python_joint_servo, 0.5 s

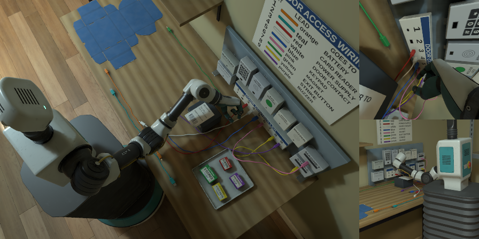R joints 44 -5 71 -51 -81 -3, 605 -339 100, -20 -68 -71, 96 -28 0, 10, tips 15 29 124, 15 65 126, 7 43 74, -10 40 66, -21 39 59. Torso joints 316. Base. Camera 165 -514 1216, 22 29 -93, 72 -70 -5
arm.servo_j([0.762, -0.083, 1.245, -0.891, -1.409, -0.060])
arm.gripper.move(0.010)
arm.move_thumb(0.015, 0.029, 0.124)
arm.move_index(0.015, 0.065, 0.126)
arm.move_middle(0.007, 0.043, 0.074)
arm.move_ring(-0.010, 0.040, 0.066)
arm.move_little(-0.021, 0.039, 0.059)
torso.move(0.316)
base.move(0.000, 0.000, 0.000)

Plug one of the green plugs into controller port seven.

arm.servo_j([0.762, -0.084, 1.246, -0.891, -1.409, -0.062])
arm.move_thumb(0.016, 0.029, 0.125)
arm.move_ring(-0.010, 0.041, 0.066)
arm.move_little(-0.022, 0.039, 0.059)
base.move(0.002, -0.008, 0.136)
